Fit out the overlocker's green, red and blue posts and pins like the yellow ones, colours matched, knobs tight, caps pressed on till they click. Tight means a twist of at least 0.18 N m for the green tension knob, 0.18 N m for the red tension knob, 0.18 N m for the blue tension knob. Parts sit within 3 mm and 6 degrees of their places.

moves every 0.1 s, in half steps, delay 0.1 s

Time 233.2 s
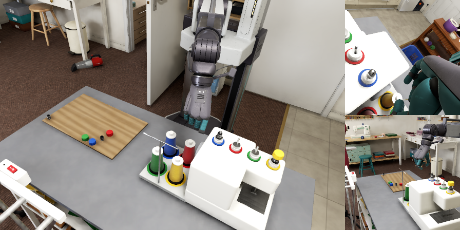C541 R524633393505598519482520404016t517523604i517572606m507537587r492531578l482532570e525581437

R396520545498516502500
R396518543498516502500
R396518545500518502500
R396520545500518502500
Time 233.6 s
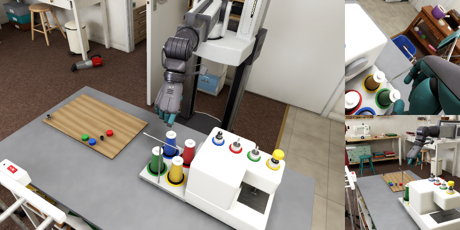C541 R502638403507598517470518406016t517523604i517572606m507537587r492531578l482532570e510585446

R396520545500516502500
R396520545500516502500
R396518545500518502500
R396520545498518502500
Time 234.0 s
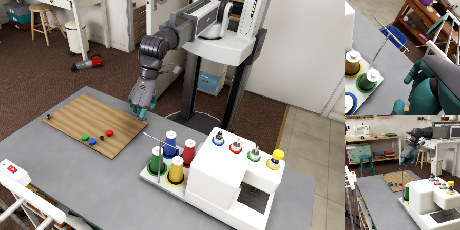C541 R481642412509598516459518411016t517523604i517572606m507537587r492531578l482532570e494588453

R396520545498516502500
R398522545500516502500
R398522545500518502500
R398524545500518502500
